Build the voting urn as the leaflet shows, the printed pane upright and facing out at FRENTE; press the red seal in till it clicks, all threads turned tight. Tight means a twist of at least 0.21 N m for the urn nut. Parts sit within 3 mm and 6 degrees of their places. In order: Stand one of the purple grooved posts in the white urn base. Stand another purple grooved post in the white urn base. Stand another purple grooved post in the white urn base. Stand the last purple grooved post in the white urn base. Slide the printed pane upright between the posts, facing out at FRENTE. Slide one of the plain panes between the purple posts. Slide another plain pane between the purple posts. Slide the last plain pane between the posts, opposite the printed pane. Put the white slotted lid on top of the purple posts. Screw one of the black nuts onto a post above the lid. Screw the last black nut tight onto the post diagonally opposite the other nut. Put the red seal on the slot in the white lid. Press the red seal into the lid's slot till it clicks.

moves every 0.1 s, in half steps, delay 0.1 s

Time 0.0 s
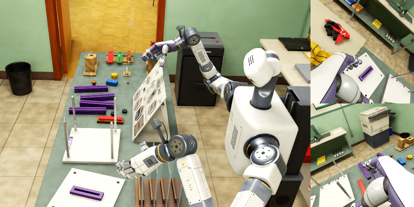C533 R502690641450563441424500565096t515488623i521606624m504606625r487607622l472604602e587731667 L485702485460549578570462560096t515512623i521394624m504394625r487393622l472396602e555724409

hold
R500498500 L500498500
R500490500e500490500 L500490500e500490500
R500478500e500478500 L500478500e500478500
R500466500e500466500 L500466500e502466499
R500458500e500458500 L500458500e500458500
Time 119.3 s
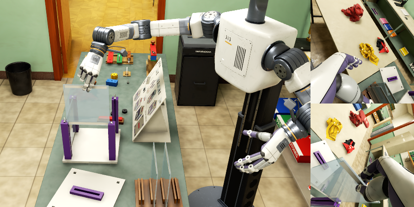C533 R436684562461591488504489401000t515539624i524551625m506551625r490543556l480538554e487659663 L572676467427549548531461587096t515512623i521394624m504394625r487393622l472396602e672695499

hold
hold
hold
R500514500
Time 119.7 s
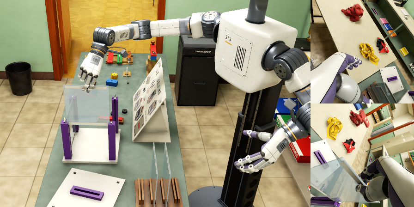C533 R436685562460591489504489401000t515539624i524551625m506551625r490543556l480538554e487660663 L572676467427549548531461587096t515512623i521394624m504394625r487393622l472396602e672695499

R500532500
R500558500
R500572500
R500588500499500498500
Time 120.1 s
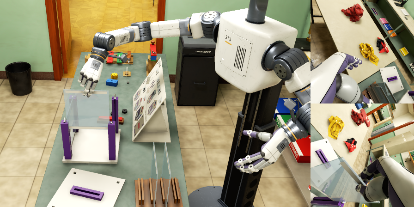C533 R436692562460591489504489401000t515539624i524551625m506551625r490543556l480538554e488662664 L573676467427549548531461587096t515512623i521394624m504394625r487393622l472396602e672695499

R500592500
R500596500
R502596499
R500594500e511532495
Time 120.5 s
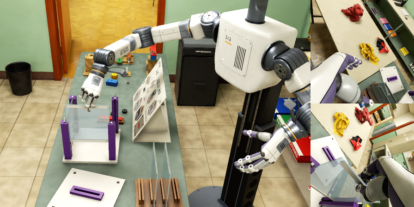C533 R436710562461591488504489401000t515539624i524551625m506551625r490543556l480538554e490669664 L572676467427549548531461587096t515512623i521394624m504394625r487393622l472396602e672695499

R501588502e511528495
R501572502
R503554501
R502536499
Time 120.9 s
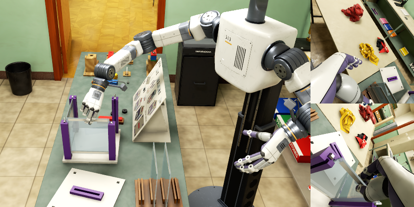C533 R436726562461591488504489401000t515539624i524551625m506551625r490543556l480538554e492675662 L572676467427549548531461587096t515512623i521394624m504394625r487393622l472396602e672695499

R500526500
R500514500
hold
hold
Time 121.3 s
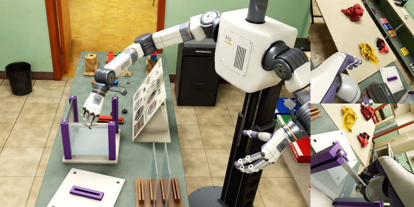C533 R436731562461591488504489401000t515539624i524551625m506551625r490543556l480538554e493678661 L573676467427549548531461587096t515512623i521394624m504394625r487393622l472396602e673695499

R500500500t506538479i494479489m498481488l500500501
Rt502514495i498493497m499493496l500500501
Rt500499500i500501500m500501500l501500500
Rt500497500i500503500m500503500l501500500
Rt500496500i500505500m500505500
Rt500489500i501516500m500514500r500500503l500500502
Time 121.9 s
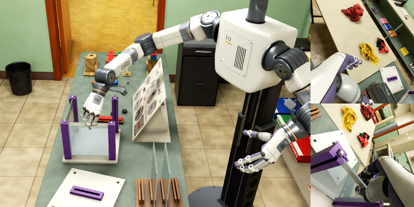C533 R436731562461591488504489401002t515536624i524553626m506553625r490543556l479538554e493678661 L573676467427549548531461587096t515512623i521394624m504394625r487393622l472396602e673695499

Ri500513500m500512500r500499504
Rt500495500i500508500m500508500r500498507l500501504
Rr500499504
Rr500501503l500501503
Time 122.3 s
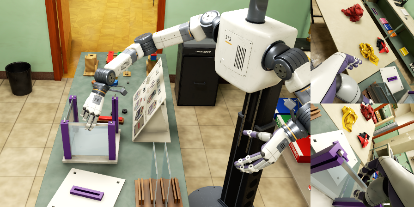C533 R436731562461591488504489401024t515527624i524566626m506566625r490541562l479538557e493678661 L573676467427549548531461587096t515512623i521394624m504394625r487393622l472396602e673695499

Rr500500502
Rr500500502
hold
Rr500499501
Rr500499501
hold
R500492500r500500501
R500474500
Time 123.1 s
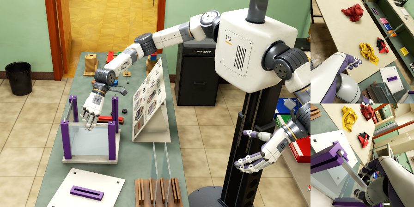C533 R436731562461591488504489401023t515528624i524565626m506566625r490540565l479539559e493678661 L573676467427549548531461587096t515512623i521394624m504394625r487393622l472396602e673695499

R503448498498498501500
R512426492498494501500
R534428479497484502500
R564450459495468503500
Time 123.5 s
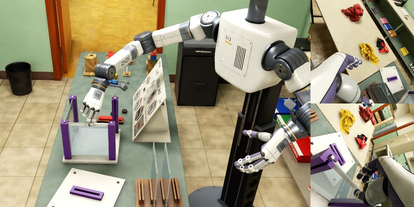C533 R437723562461591487506488401023t515528624i524565626m506566625r490540566l479539559e492675663 L572676467427549548531461587096t515512623i521394624m504394625r487393622l472396602e673695499

R590476444493456504500
R599488439492450506500
R601492439492446506500e498510479
R600492445494444506500
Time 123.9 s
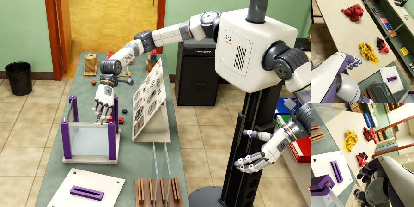C533 R452715552463589473531485406023t515528624i524565626m506566625r490540566l479539559e492675662 L573676467427549548531461587096t515512623i521394624m504394625r487393622l472396602e673695499

R600494445497444507500
R600494445499442506500
R600498445501440504500
R600500445503440505500
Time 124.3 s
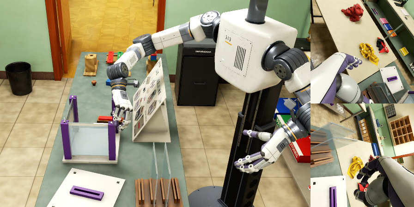C533 R472714541472586459564485425023t515528624i524565626m506566625r490540566l479539559e492677655 L573676467427549548531461587096t515512623i521394624m504394625r487393622l472396602e672695499

R603506446503440505500
R601510447506440506500
R599516446508440504500e506500405
R598520444508440504500e509496395
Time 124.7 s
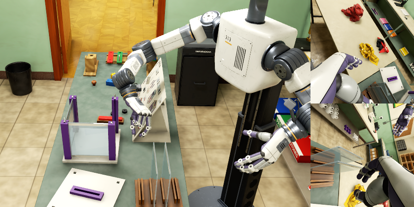C533 R492715530487587452589489456023t515528624i524565626m506566625r490540566l479539559e492680641 L572676467427549548531461587096t515512623i521394624m504394625r487393622l472396602e672695499

R595524444508442502500e519496391
R588528448510446501500e526496391
R572524457507456500500
R554520469506468501500
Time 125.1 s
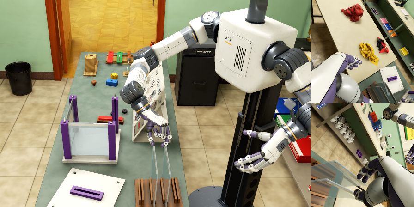C533 R511719520503589455599492492023t515528624i524565626m506566625r490540566l479539559e495679620 L572676467427549548531461587096t515512623i521394624m504394625r487393622l472396602e672695499

R531512482503480501500
R512504492
hold
R500500500
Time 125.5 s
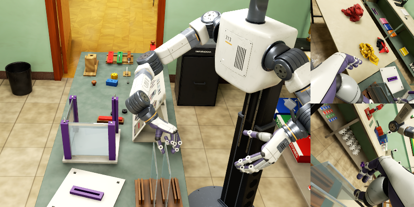C533 R519722516510590458599493508023t515528624i524565626m506566625r490540566l479539559e499679610 L573676467427549548531461587096t515512623i521394624m504394625r487393622l472396602e672695499

hold
hold
hold
R500512500
R500526500
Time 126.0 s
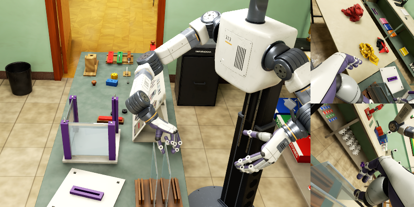C533 R519722516510590458599493508023t515528624i524565626m506566625r490540566l479539559e499679610 L573676467427549548531461587096t515512623i521394624m504394625r487393622l472396602e672695499

R500540500
R500544500
R500540500
R500532500
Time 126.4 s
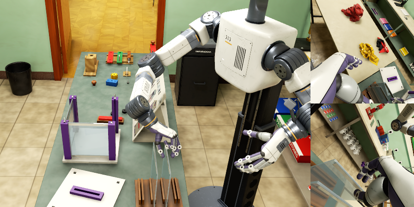C533 R519728516510590458599493508023t515528624i524565626m506566625r490540566l479539559e501681610 L573676467427549548531461587096t515512623i521394624m504394625r487393622l472396602e672695499

R498518501
hold
hold
hold
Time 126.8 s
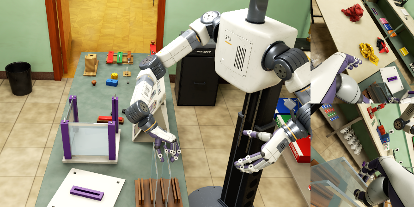C533 R519733516510590458599493508023t515528624i524565626m506566625r490540566l479539559e502683609 L573676467427549548531461587096t515512623i521394624m504394625r487393622l472396602e672695499

Rt500504500i500494500m500495500
hold
Rt500504500i500494500
Rt500504500i500494500m500495500
Rt500504500i500494500m500495500
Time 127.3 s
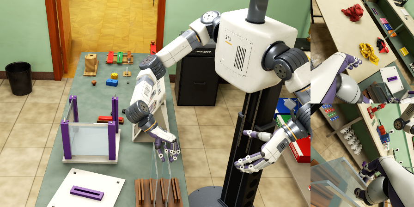C533 R519733516510590458599493508015t515531624i524560626m506562625r490540566l479539559e502683610 L573676467427549548531461587096t515512623i521394624m504394625r487393622l472396602e672695499

Rt500504500i500494500m500495500
Rt500504500i500494499m500495500
Rt500504500m500495500
Rt500502500i499498500m500495500
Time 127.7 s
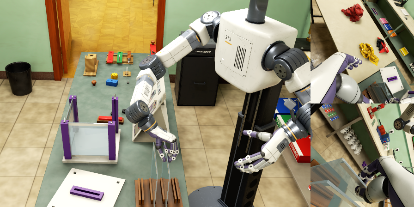C533 R519733516510590458599493508005t515535624i524554626m506556625r490540566l479539559e502683610 L573676467427549548531461587096t515512623i521394624m504394625r487393622l472396602e672695499

Rt501510497i498495498m500496498
Rt504529486i495485493m499488492r500500498l500500498
Rt507545472i493477487m498480486r500500497l501500497
Rt508547467i494474485m498478484
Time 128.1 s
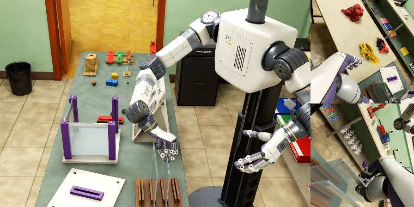C533 R519733516510590458599493508000t515539624i521552625m506552625r490540565l479539559e502683610 L573676467427549548531461587096t515512623i521394624m504394625r487393622l472396602e672695499

R502498499i495473484m498477484r500500497l501501497
Rt508546468i493473485r500500497
Rl500500498
Rr500500497l500500498
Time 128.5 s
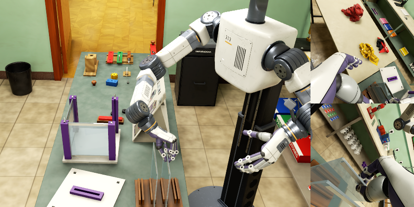C533 R519733516510590458599492508000t515540623i523551625m506552625r490540562l479540555e502683609 L573676467427549548531461587096t515512623i521394624m504394625r487393622l472396602e672695499

hold
R500490500r500501497l500501498
R500474500
R500454500500500500500e485478503
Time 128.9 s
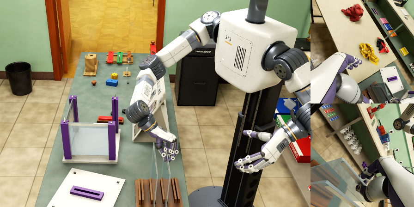C533 R519733516510590458599492508000t515540623i523551626m507552624r490540559l479540553e502683609 L572676467427549548531461587096t515512623i521394624m504394625r487393622l472396602e672695499

R500440500r499501498l500501499e482472502
R507426503e478468507
R517416508499502503500
R529402514499502506500
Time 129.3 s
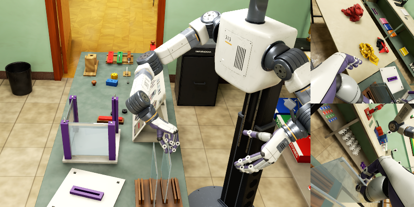C533 R519722516510590458599492508000t515540623i523551626m507552624r490542557l478541552e499679610 L572676467427549548531461587096t515512623i521394624m504394625r487393622l472396602e672695499

R538392520497504507500
R544388523496506508500
R546388525496506508500e474452519
R543388529496504505500e475446517
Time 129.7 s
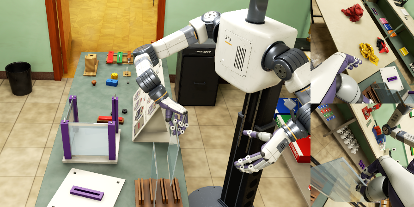C533 R527700520504590456600498505000t515540623i523551626m507552624r490542556l478541552e494672614 L573676467427549548531461587096t515512623i521394624m504394625r487393622l472396602e672695499

R541388533498504504500
R537388538497506502500
R532386541496506501500
R528392549494506499500
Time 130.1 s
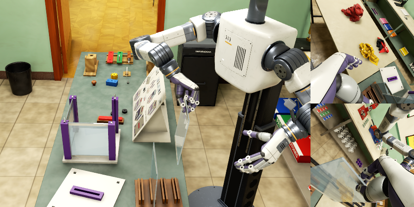C533 R534678526500589454600501501000t515540623i523551626m507552624r490542556l478541552e489662617 L572676467427549548531461587096t515512623i521394624m504394625r487393622l472396602e672695499

R521394556494506499500
R510398565493506500500e481452544
R496404577493506500500e481456558
R481420587493508500500e481466580
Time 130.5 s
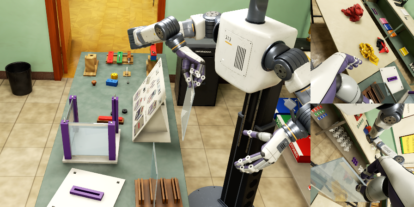C533 R538657537498587450600500497000t515540623i523551626m507552624r490542556l478541552e486653623 L573676467427549548531461587096t515512623i521394624m504394625r487393622l472396602e672695499

R466436597493510500500
R450458598494510499500
R436478598496512501500
R425496596496514501500
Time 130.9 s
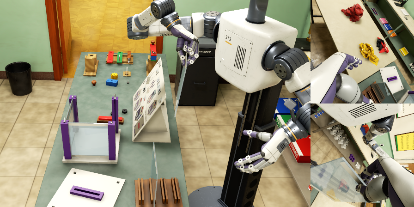C533 R532647553495584447600500492000t515540623i523551626m507552624r490542556l478541552e483648640 L573676467427549548531461587096t515512623i521394624m504394625r487393622l472396602e672695499

R419510590497516499500e518516628
R415520585498518501500t507545469r500501499l500500499
R412526580500520500500
R411532576500520500500
